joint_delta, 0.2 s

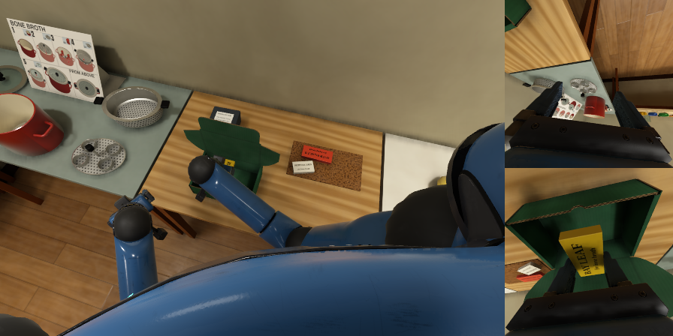R joints -38 8 95 -25 -93 66, 486 -23 136, 39 -24 -89, 53 85 0, 51. L joints -6 -22 133 -23 -77 34, 409 266 208, 55 32 -77, -50 87 0, 94. Torso joints 789. Base. Camera 91 -18 895, 44 -12 -89, -27 -96 0

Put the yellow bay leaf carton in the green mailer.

R519504457504544500498 L499500500499499501500 B500500500
